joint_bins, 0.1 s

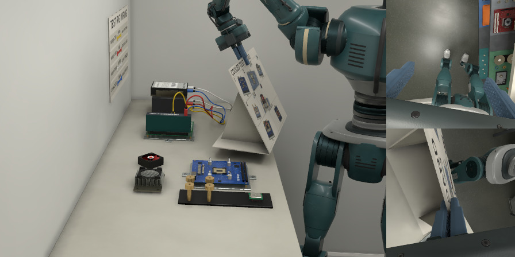R joints 148 34 69 120 25 72 -143, -45 -449 290, -3 50 -86, -8 86 50, 3. L joints 127 45 -104 120 -61 89 -108, 350 154 353, 0 0 -100, 0 -100 0, 110. Torso joints 492. Base. Camera 1744 65 678, -88 -34 -33, -37 93 3

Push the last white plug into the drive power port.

135 137 121 122 127 125 123 1 128 128 128 128 128 128 128 255 128 128 128 128
